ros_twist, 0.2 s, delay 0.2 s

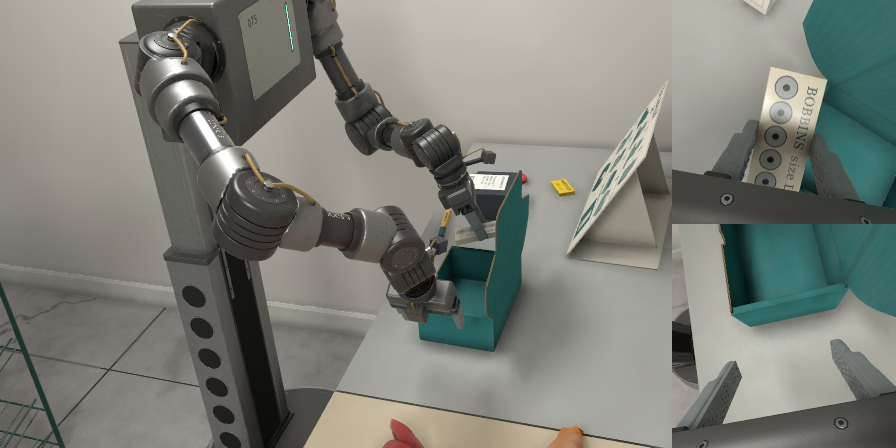R 492 -217 124, 1 50 -87, 100 -2 0, 90. L 501 110 122, 40 6 -91, 28 -96 6, 51. Base. Camera 890 -1364 1031, -39 78 -49, 92 38 -12

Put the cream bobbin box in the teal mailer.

right_twist: {linear: {x: 0.000, y: 0.000, z: 0.000}, angular: {x: 0.00, y: 0.00, z: 0.00}}
right_gripper: {position: 0.090}
left_twist: {linear: {x: 0.020, y: -0.084, z: -0.145}, angular: {x: 0.03, y: 0.36, z: -0.48}}
left_gripper: {position: 0.047}
cmd_vel: {linear: {x: 0.000, y: 0.000}, angular: {z: 0.00}}
